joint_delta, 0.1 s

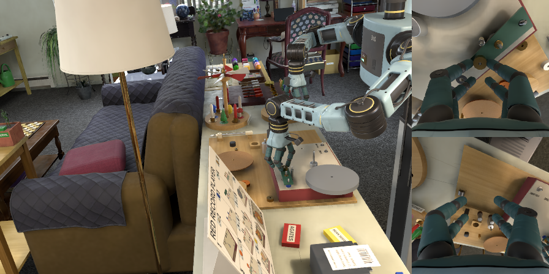R joints 62 64 -73 135 -105 92 138, 341 -199 182, 0 0 -100, -35 94 0, 45, tips 18 -30 131, 19 31 131, -19 30 131, -19 -31 131. L joints 59 41 -76 97 -114 85 99, 465 161 95, 0 0 -100, 72 70 0, 21, tips 19 18 131, 19 -20 131, -19 -16 131, -19 16 131. Torso joints 753. Base. Camera 638 1358 772, 6 -91 -42, -100 -2 -10

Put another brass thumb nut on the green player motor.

R500500500500500500500499t500500500i500500500m500500500r500500500 L507502486508504492380485t500492497i500515494m500513494r500487494 B500500500
